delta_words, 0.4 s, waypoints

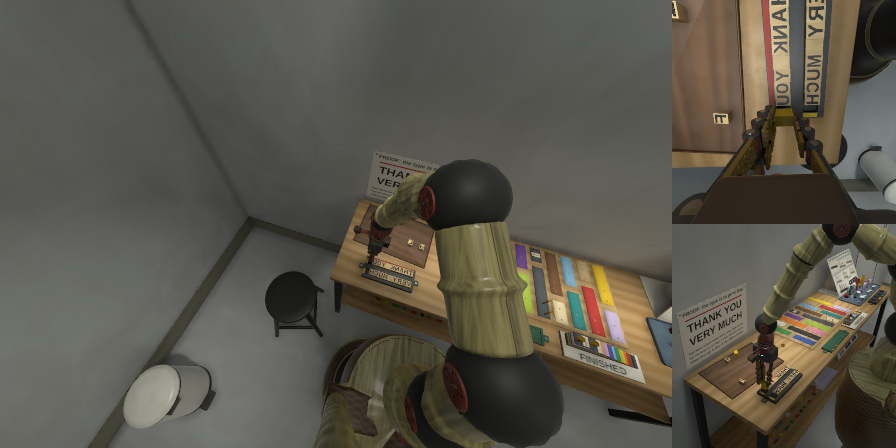R 155 876 408, 0 100 0, -33 0 -94, 25. Base. Camera 959, 0 84 54, 100 0 0

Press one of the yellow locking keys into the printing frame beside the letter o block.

R right 2 down 15 tipaway 0 close 9 B500500500
